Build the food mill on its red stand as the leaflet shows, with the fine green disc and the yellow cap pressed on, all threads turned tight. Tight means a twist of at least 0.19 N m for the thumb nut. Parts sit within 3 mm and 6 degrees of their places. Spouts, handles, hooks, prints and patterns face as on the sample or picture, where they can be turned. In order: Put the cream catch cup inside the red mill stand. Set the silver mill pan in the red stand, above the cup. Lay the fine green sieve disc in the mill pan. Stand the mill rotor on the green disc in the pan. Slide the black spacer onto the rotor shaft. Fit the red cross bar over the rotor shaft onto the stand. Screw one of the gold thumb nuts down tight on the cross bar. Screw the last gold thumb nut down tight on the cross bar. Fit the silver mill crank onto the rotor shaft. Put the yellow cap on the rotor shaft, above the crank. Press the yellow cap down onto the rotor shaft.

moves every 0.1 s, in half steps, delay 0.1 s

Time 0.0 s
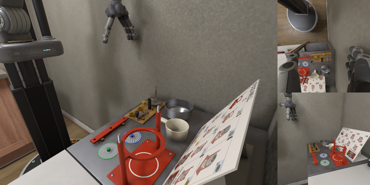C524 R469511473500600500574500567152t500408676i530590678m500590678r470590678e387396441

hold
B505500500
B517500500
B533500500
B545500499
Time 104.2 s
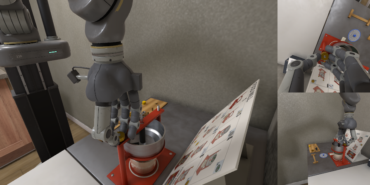C524 R482555320500600500552500585022t500480674i530513675m500525678r470512675e410430358

R502498503500604500500
R502500503499604498500i500499500m500485496r500499500
R502498503499606498500
R504498502500608500500t500512496m500486496
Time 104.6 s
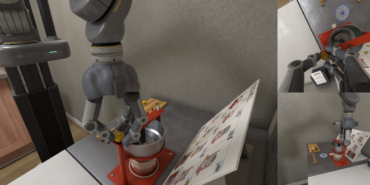C524 R482555321500600500598500522022t500480674i530512675m500525679r470512675e414428363

R503500501500608500500
R503500501500608500500i500501501r500501501
R503500501498608501500t500511496m500487496
R504500499498608501500t500509497i500502501m500488496r500502501
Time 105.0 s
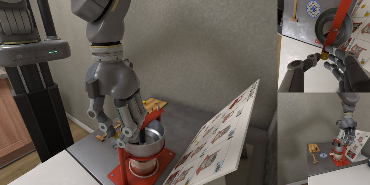C524 R482555322500600500582500443022t500479675i530512675m500525679r470512675e420427369

R503500498500610500500t500508498m500490497
R502498499499614498500t500507498i500502501m500489497r500502501
R502500499498614501500t500507498m500490497
R502500499498614501500t500506498i500502501r500502501
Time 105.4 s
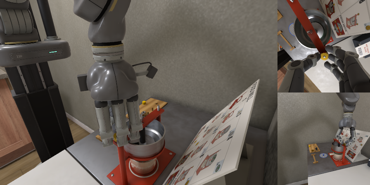C524 R482555322500600500510500401022t500478675i530514676m500524679r470514676e425427376

R502500499500614500500t500505498m500492497r500502500
R501500497500614500500i500502500
R501500497498614501500t500504499m500492498r500502500
R499500498498614501500t500505498m500491497r500501500
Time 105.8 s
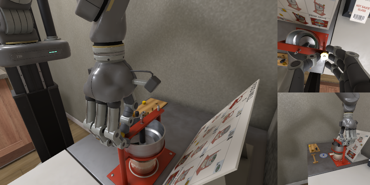C524 R483555321500600501430500428023t500478676i530516677m500524678r470515677e432428383

R499500498498614501500t500509497i500499500m500490497r500499500
R499500498498612501500t500510497i500498500m500489497r500498500
R499500498498600501500t500511496i500497499r500497499
R497500499500580500500m500488496e515508519
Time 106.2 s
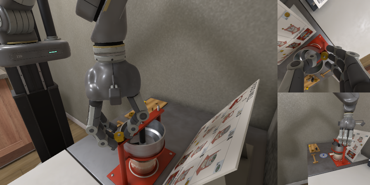C524 R483555321500600500400499506022t500478675i530515677m500524679r470515677e438431390

R498500501500546500500t500509498i500499500m500488497r500499500
R498500501500516500500t500507498m500489497
Rt500506498i500501501m500490497r500501501
Rt500505498i500502500m500491497r500502500
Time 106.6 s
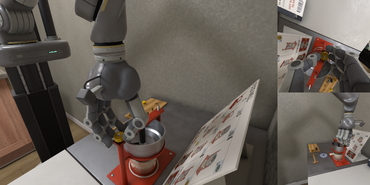C524 R483555321500600500406500535022t500479676i530514677m500525679r470514676e439432391

Rt500503499i500502500m500493498r500502500
Rt500501500i500501500m500497500r500501500
Rt500500499i500499500m500501500r500499500
Rt500499500i500501500m500502500r500501500
Rt500497500i500503500m500504500r500503500
Rt500496500i500505500m500504500r500505500
Rt500493500i500509501m500504499r500509501
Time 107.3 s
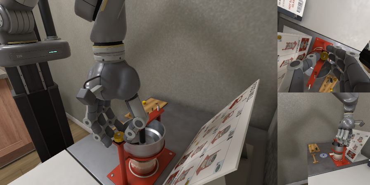C524 R483555321500600500406500534028t500476676i530517677m500527679r470517677e439432391

Rt500495500i500509501m500500499r500509501
Rt500497500i500507501r500507501
Rr500504501
R500498500500496500500m500499500
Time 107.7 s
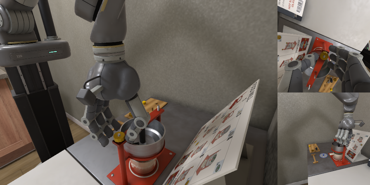C524 R483555321500600500406500534035t500471676i530526678m500529678r470525677e439432391

R498498501500470500500m500499500
R497498499500440500500i500501500r500501500
R497498499500412500500
R499498498500394500500
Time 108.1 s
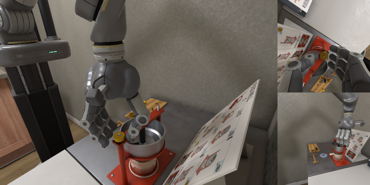C524 R482555321499600500400499503034t500471676i530527678m500528678r470527678e436430388

R500498500500386500500
R500500500500384500500
R500498500502384499500
R500498500502384499500
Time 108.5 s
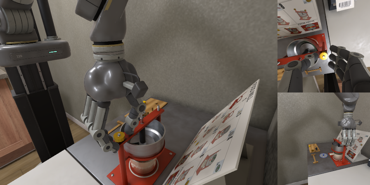C524 R482555321499600499426499433034t500471676i530527678m500528678r470527678e431428383

R499500498500384500500
R498500501501384502500
R500500500501388502500
R500500500502390499500
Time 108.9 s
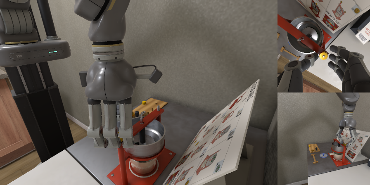C524 R482555321499600500516500401034t500471676i530527678m500528678r470527678e424426374

R500500500502390499500
R500498500500390500500
R500500500500390500500
R498500501501390502500
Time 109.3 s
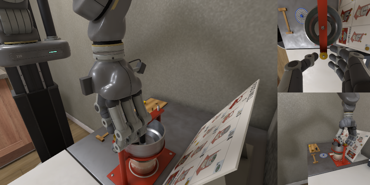C524 R483555321500600499585500447034t500471676i530527678m500528678r470527678e418427368

R498500501501390502500
R500500500502390499500
R500502500502392499500
R500500500500394500500
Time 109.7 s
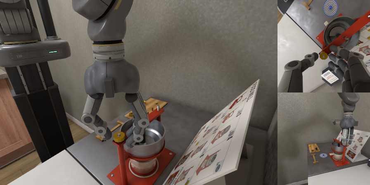C524 R482555321500600500596500528034t500471676i530527678m500528678r470527678e413428362

R500500500500394500500
R500500500500394500500e477514472
R500500500500394500500
R499500498500396500500
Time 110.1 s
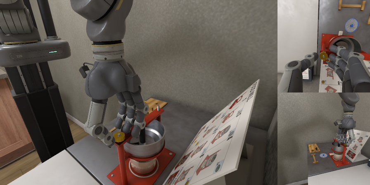C524 R482555321500600500545500589034t500471676i530527678m500528678r470527678e408431357

R500500500501396502500e477518472
R499502503501394502500e461538451
R500502500502392499500e445554438
R499500496502402499500e455546453
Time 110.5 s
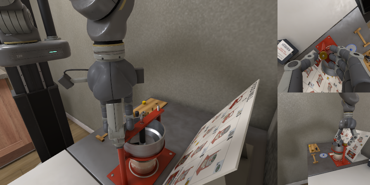C524 R482555322499600500466500594034t500471676i530527678m500528678r470527678e400438347

R501500497500418500500
R504502502500450500500
R502502503500482500500
hold
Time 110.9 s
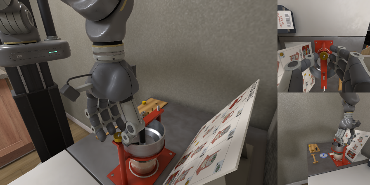C524 R483555321500600500425500566034t500471676i530527678m500528678r470527678e398441345

hold
R500500500t500503500i500498500m500497500r500498500
R502500499500500500500t500505500i500496500m500494500r500495500
Rt500505500
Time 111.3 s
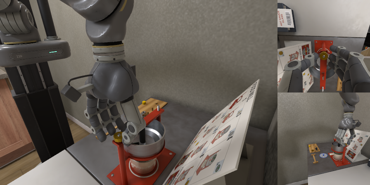C524 R483555321499600500425500566031t500472676i530526678m500527678r470527678e398441345

R500500500500506500500t500505500i500496500m500494500r500495500
R500500500500532500500t500504500i500496500m500499499r500496500
R500500500500562500500t500501500i500501500m500498499r500500499
R500500500500586500500t500506498i500499499m500495498r500498499e526470528
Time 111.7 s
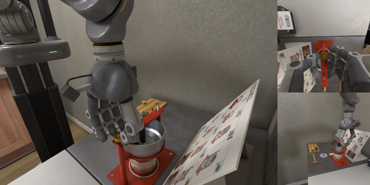C524 R483555321500600500437500578024t500476676i530522678m500524679r470521678e399441345

R498502501500602500500t500512495i500496498m500490497r500495498e549448556
R500498500498606501500t500516493i500493498m500489497r500493498e547452557
R500496500498604501500
R497498499500604500500t500515494i500495499m500488497r500496499
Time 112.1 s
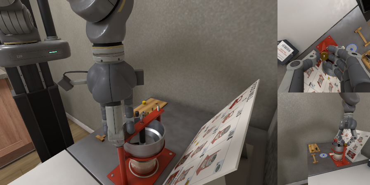C524 R482555321499600500508500600021t500479675i530518676m500524678r470516676e408432355

R497498502500604500500t500513495m500486496
R499500503500604500500t500512496m500484495r500498500
R501500504500604500500r500498500
R501500504500604500500
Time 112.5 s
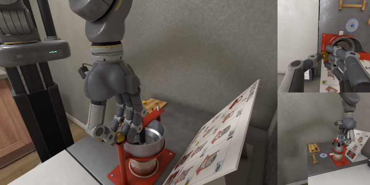C524 R482555321500600500577500564020t500481674i530514675m500525679r470513675e411429360

R502502503500606500500t500511497
R502500503500608500500t500509497m500485495r500501500
R502500503500608500500t500508498i500501501m500487496
R503502501498608501500t500507498r500502501
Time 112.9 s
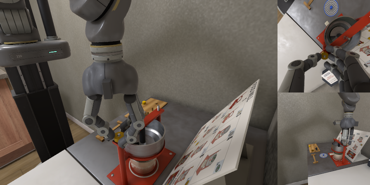C524 R482555321500600500599501487020t500481675i530514675m500524679r470513675e416427366

R503502501498608501500t500506498i500502501r500502501
R503502501499610498500t500505499m500489497r500503501
R503502501499612498500t500504499i500502501m500490498
R503502501499612498500m500490497
